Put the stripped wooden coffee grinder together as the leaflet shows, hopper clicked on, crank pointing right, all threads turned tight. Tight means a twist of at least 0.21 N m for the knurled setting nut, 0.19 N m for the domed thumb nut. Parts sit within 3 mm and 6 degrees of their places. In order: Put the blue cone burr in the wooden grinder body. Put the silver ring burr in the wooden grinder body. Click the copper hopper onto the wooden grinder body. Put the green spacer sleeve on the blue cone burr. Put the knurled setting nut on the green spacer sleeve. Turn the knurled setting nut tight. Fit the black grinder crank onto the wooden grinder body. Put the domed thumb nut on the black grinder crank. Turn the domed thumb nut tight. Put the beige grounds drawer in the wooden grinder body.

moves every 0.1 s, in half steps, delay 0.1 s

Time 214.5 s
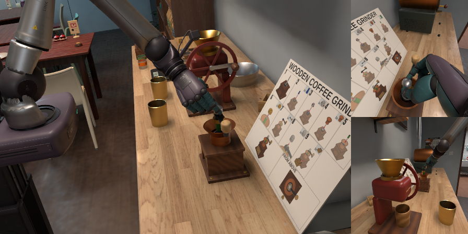C528 R514614468559581503505500400010t515529624i515563625m506544566r490542559l479539554e426505491

R496500503500546500500
R498500504500546500500
R498500504500546500500
R499500502500546500500
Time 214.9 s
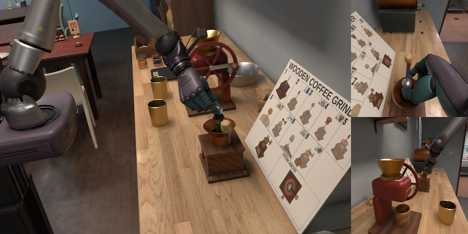C528 R514614468558581488479500402010t515528624i515563625m506544566r490542559l479539554e431508495

R499500502500546500500
R499500502502546501500
R499500502502546501500
R501500503500546500500
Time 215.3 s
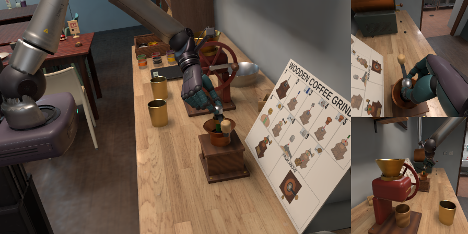C528 R514614468552581473454500411010t515528624i515563625m506544566r490542559l479539554e436513497

R501500503500546500500
R501500503500546500500e538540513
R501500503500544500500
R501500503500544500500e542540497
